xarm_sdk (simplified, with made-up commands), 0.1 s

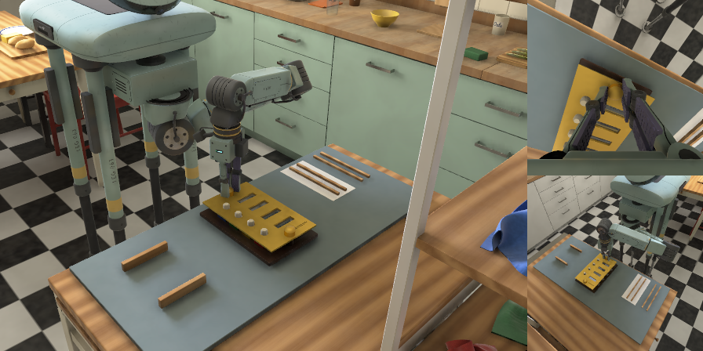R 490 -15 75, 0 0 -100, -43 90 0, 23. Base. Camera 1330 -679 770, -62 58 -53, 67 74 1
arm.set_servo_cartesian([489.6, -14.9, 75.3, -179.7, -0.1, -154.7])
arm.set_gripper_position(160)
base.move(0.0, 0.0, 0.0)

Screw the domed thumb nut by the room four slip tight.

arm.set_servo_cartesian([489.9, -13.6, 75.3, -179.7, -0.1, -160.2])
arm.set_gripper_position(0)
base.move(-0.1, 0.2, 0.0)
